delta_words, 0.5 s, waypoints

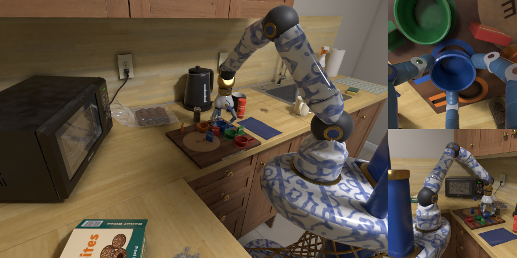R 150 494 934, 0 100 0, -93 0 37, 51, tips 0 -33 146, 30 17 146, -29 17 146. Base. Camera 543, 2 49 87, 100 -4 0

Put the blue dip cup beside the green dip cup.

R down 13 close 14t500503499i496497499m504498499 B500500500
